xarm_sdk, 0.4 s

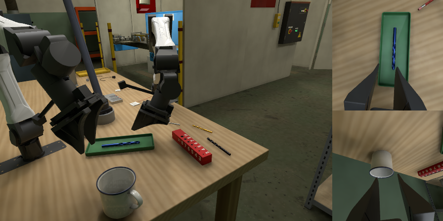R 356 -229 961, 50 24 -83, -53 84 -7, 42. L 280 -29 905, -20 -42 -89, -70 69 -17, 36. Camera 789 -381 1230, -65 64 -41, 71 70 -3
right.set_servo_cartesian([356.1, -228.9, 960.7, -174.9, 33.5, -145.0])
right.set_gripper_position(476)
left.set_servo_cartesian([279.6, -29.0, 905.2, -169.2, -25.4, -139.5])
left.set_gripper_position(408)

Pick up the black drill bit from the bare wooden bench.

right.set_servo_cartesian([351.3, -173.3, 972.8, -169.9, 40.2, -129.6])
left.set_servo_cartesian([314.6, -1.1, 909.4, -160.5, -15.5, -151.1])
